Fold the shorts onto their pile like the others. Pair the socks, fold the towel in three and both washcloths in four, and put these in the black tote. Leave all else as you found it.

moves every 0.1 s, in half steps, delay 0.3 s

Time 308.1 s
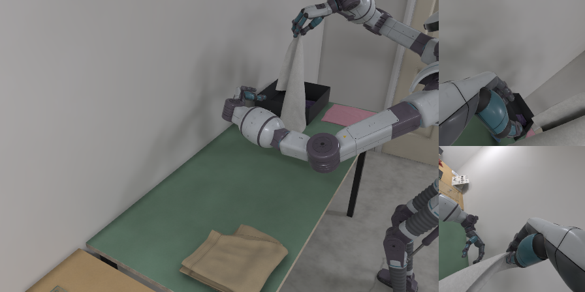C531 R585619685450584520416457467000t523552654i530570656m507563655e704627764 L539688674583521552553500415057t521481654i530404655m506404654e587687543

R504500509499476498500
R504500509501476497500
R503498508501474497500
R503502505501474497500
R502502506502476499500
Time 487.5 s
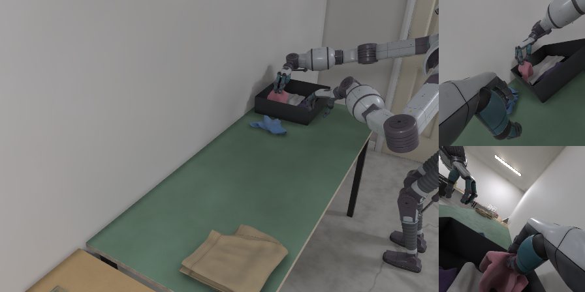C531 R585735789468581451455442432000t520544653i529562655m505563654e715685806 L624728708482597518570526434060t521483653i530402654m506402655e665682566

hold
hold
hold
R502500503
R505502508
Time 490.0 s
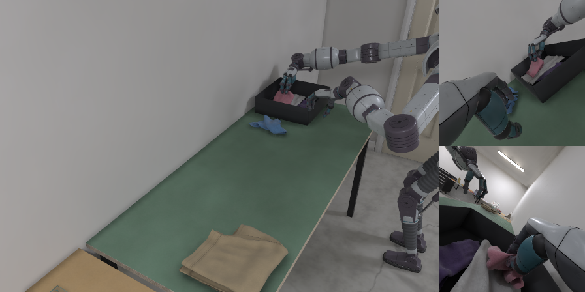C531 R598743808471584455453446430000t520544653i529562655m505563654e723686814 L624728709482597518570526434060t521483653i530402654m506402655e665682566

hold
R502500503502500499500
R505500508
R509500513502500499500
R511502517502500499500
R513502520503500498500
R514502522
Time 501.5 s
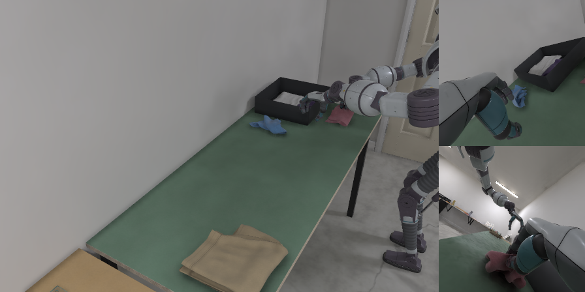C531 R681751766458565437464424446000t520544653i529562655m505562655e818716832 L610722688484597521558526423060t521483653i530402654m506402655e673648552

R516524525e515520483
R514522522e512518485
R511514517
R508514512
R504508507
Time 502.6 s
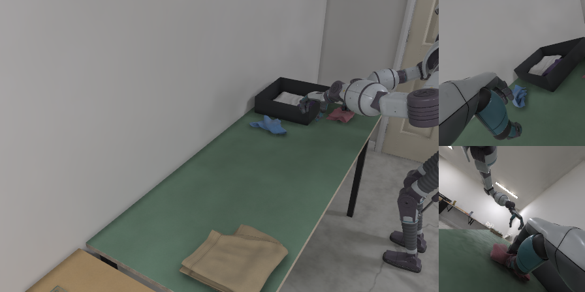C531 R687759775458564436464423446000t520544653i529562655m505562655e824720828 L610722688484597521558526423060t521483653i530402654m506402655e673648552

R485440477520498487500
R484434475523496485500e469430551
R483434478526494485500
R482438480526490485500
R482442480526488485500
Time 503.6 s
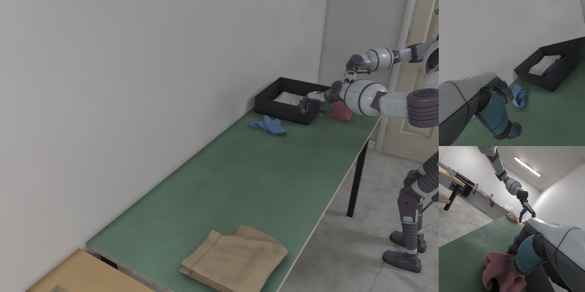C531 R681736767478589460458454421000t520544653i529562655m505562654e809698844 L610722688484597521558526423060t521483653i530402654m506402655e673648552

R489448498526482488500
R484440501523480492500
R480438506522478493500
R472438511523476495500
R468438516524476494500e414448497
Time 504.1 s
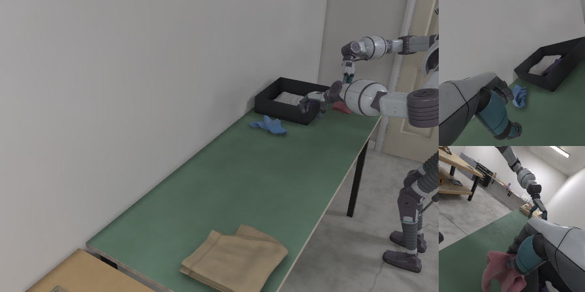C531 R679723766492598480466478409000t520544653i529562655m505562654e792686848 L610722688484597521558526423060t521483653i530402654m506402655e673648552

R463444517524476494500e415446494
R462450518522476493500
R462466518522476493500
R460476524521476496500
R457486528522474500500
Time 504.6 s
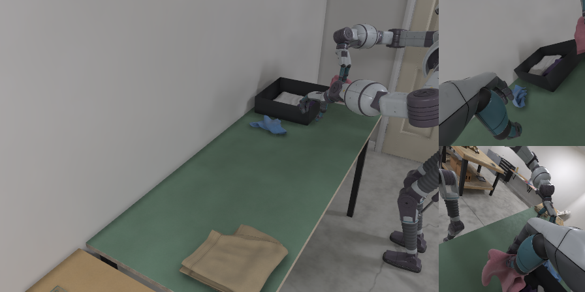C531 R671709770498600499484499401000t521544653i529562655m505561654e772675848 L610722688484597521558526423060t521483653i530402654m506402655e673648552

R453492533518472502500
R450494540517472503500e446472480
R447494547517472503500e449470481
R441494553518472505500e451470480
R439498557518470505500e449474476
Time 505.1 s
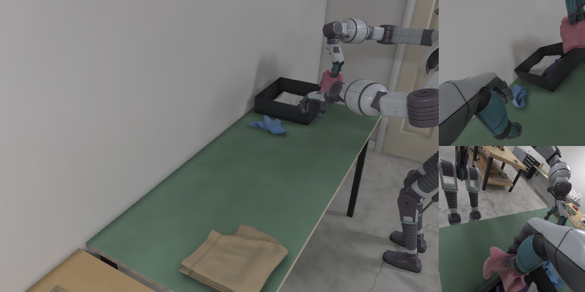C531 R660704778498599515506515401000t521544653i529562655m505561654e755667843 L610722688484597521558526423060t521483653i530402654m506402655e673648552

R437496561518470505500e450472475
R435498562518472505500e450472475
R436500559518472505500e451474472
R436500559519472504500e453474471
R435498557519472507500e454472470
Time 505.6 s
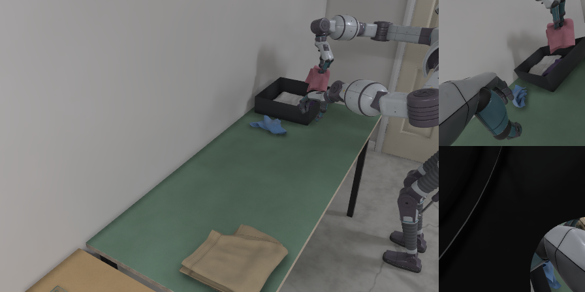C531 R645703793489596526529529409000t521544653i529562655m505560653e743660838 L610721688484597521558526423060t521483653i530402654m506402655e673648552

R436504556519472507500e458478472
R436504556517470511500e462484475
R435510557515470512500e467486476
R430518558514472515500e469490475
R430522558516472513500e469492475
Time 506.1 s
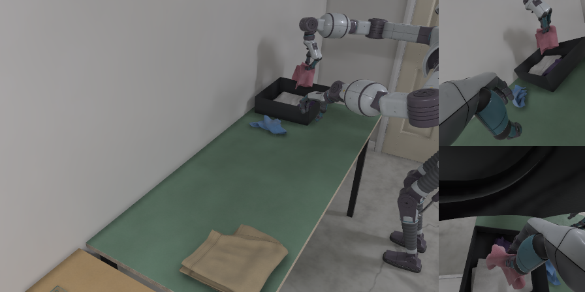C531 R628703808477591536548542423000t521544653i529562655m505560653e731654831 L610722687484597521558526423060t521483653i530402654m506402655e673648552

R432530557516472513500e472500475
R434534555514472515500e475504476
R439536552514472515500
R446542545514472515500
R455552537513478513500
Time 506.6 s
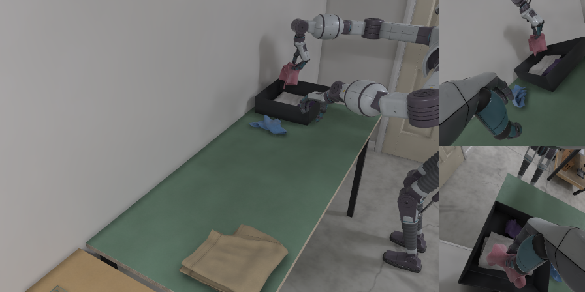C531 R610708822460584537560555442000t521544653i529562655m505560653e722652824 L610722687484597521558526423060t521483653i530402654m506402655e673648552

R459560529510488512500
R467570522509494511500
R475578516507498510500
R482568512
R489552509503500505500
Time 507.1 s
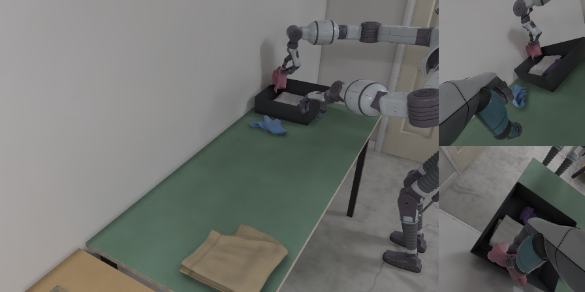C531 R597719832446576536563565458000t522544653i529562655m506560653e717656818 L610721688484597521558526423060t521483653i530402654m506402655e673648552

R495528503
R499512498502500503500
hold
R500502500
hold
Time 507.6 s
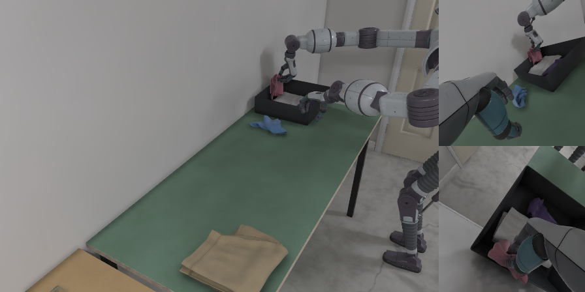C531 R593731834443572538560569460000t521544653i529562655m506560653e715663814 L610722688484597521558526423060t521483653i530402654m506402655e673648552

hold
R500500500
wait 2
R502506499e501496504
R502512499
R503518498501498502500
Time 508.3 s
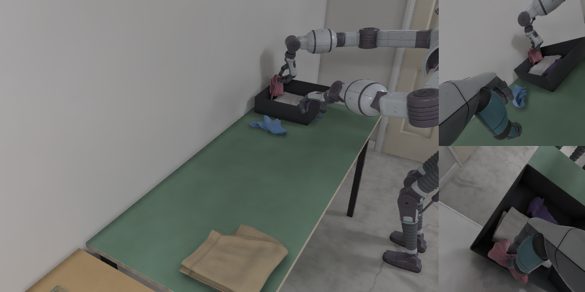C531 R593731834442572538560570460000t521544653i529562655m506560653e716663815 L610722688484597521558526423060t521483653i530402654m506402655e673648552

R505520497
R509522496501500502500
R512522492501500502500
R513520491
R514520488
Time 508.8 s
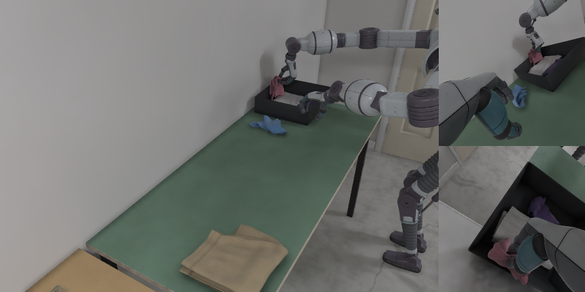C531 R594734834441571538560570461000t522544653i529562655m506560653e717664816 L610722688484597521558526423060t521483653i530402654m506402655e673648552

R518518488
R521516489
R521514489
R520512487
R520510487
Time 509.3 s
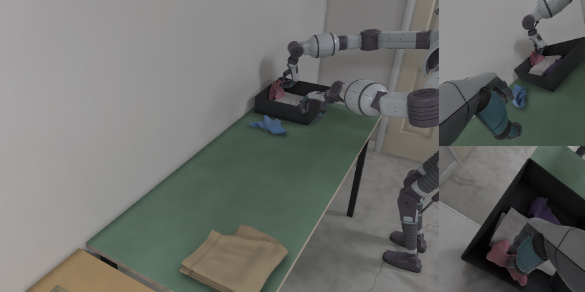C531 R597739831441571539559571461000t522544653i529562655m506560653e720668819 L610722688484597521558526423060t521483653i530402654m506402655e673648552

R521508484
R522508486
R522508486
R522510486e516498513
R521508484
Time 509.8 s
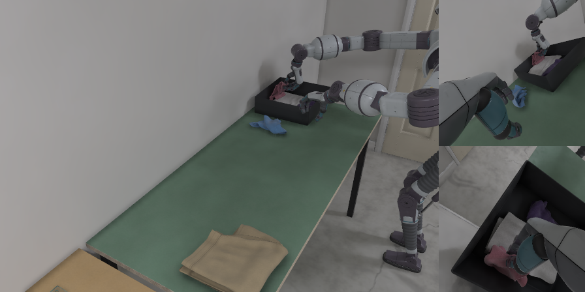C531 R603742828441571539559571461000t522544653i529562655m506560653e725670823 L610722688484597521558526423060t521483653i530402654m506402655e673648552

R522508486
R522510486
R522512486499500498500
R520510487
R520510487499500498500
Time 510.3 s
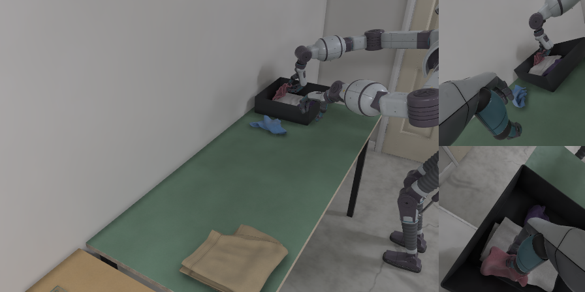C531 R608744824441571539559571461000t521544653i529562655m506560653e730670827 L610722688484597521558526423060t521483653i530402654m506402655e673648552

R518510488
R518510488499500498500
R515510490
R512508492
R508506495
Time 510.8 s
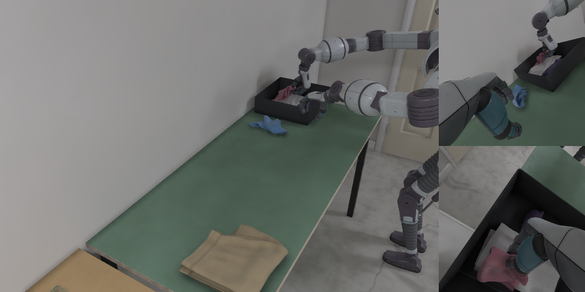C531 R614747821441571539559570460000t522544653i529562655m506560653e733672829 L610722688484597521558526423060t521483653i530402654m506402655e673648552

R505502497
hold
hold
hold
R502502499
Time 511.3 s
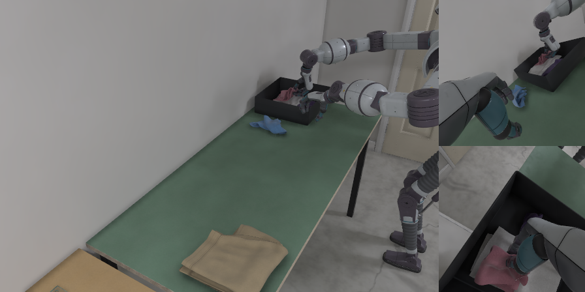C531 R616749819442572538560570460000t522544653i529562655m506560653e735673830 L610722688484597521558526423060t521483653i530402654m506402655e673648552

R503504498
R507508496
R510508493
R512510492
R512510492
R511512491
R512512492
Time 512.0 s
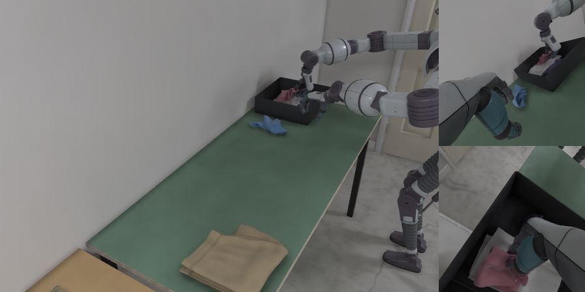C531 R618750818442572538560570460000t522544653i529562655m506560653e736674831 L610722688484597521558526423060t521483653i530402654m506402655e673648552

R512512492
R512512492
R512512492
R510510493
R508508495
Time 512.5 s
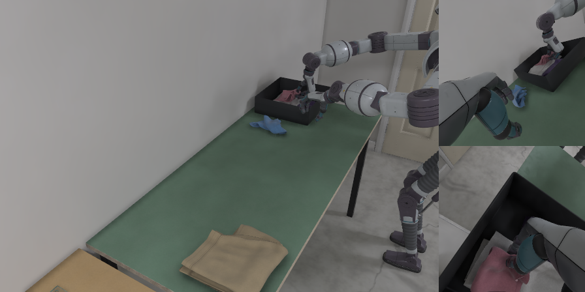C531 R621753816442572538560570460000t522544653i529562655m506560653e738675832 L610722688484597521558526423060t521483653i530402654m506402655e673648552

R505506497
R503504498
hold
hold
hold
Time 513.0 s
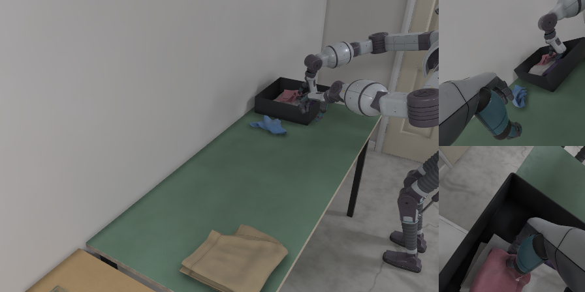C531 R623755815442572538560570460000t521544653i529562655m506560653e740677832 L610722688484597521558526423060t521483653i530402654m506402655e673648552

R502498499t504534486i499478490m501493496
R502496499t502516494i500498498m500506499
R502494499t500494499i500515500m500518501
R500494500t500486500i500520500m500523501
R502494499t500482501i500523500m501520501
R502494499t500487501i500514499
Rt500496500i500504499m500504500
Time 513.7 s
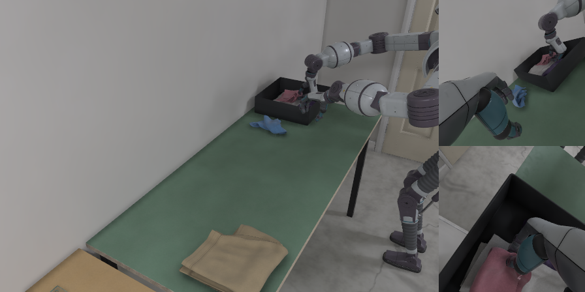C531 R623754814442572538560570460001t521546652i530568655m505567653e740676832 L610722688484597521558526423060t521483653i530402654m506402655e673648552

Rm500499500
Ri500498500m500499500
Rt500501500
hold
hold
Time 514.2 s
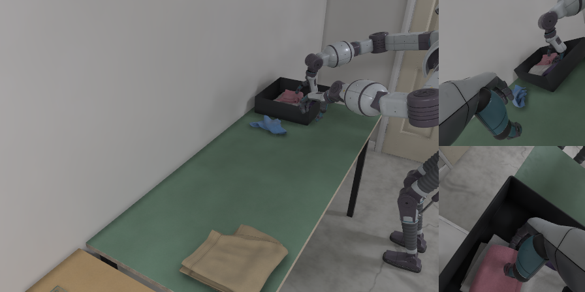C531 R624753814442572538560570460036t522530653i530586654m506585654e740676833 L610722688484597521558526423060t521483653i530402654m506402655e673648552

R505500497499500498500
R510498493
R517496489498500497500e504492507
R522494486497500495500
R522492486496500493500
R518490488495500492500
R512484492495500492500
R505480497495500492500
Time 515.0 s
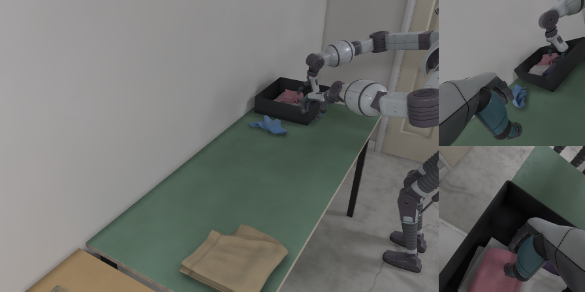C531 R627753812443574537561568459035t522531653i530585654m506585654e741675834 L610722688484597521558526423060t521483653i530402654m506402655e673648552

R500474500496500493500
R501470497496500493500
R501466497496500493500
R500464500495500492500
R498464501496500493500
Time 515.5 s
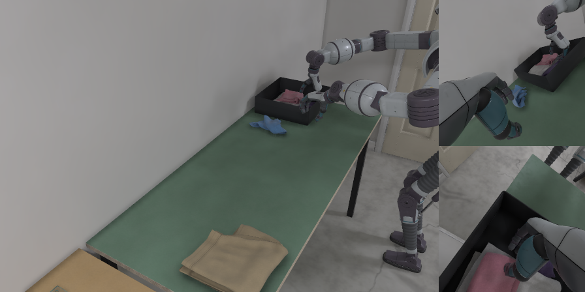C531 R630749810448579534566562457035t522531653i530586654m506585654e741673834 L610722688484597521558526423060t521483653i530402654m506402655e673648552

R498466501496500493500
R496470501496500493500
R492472505497500495500e485480495
R487474509497500495500
R483474511497500495500
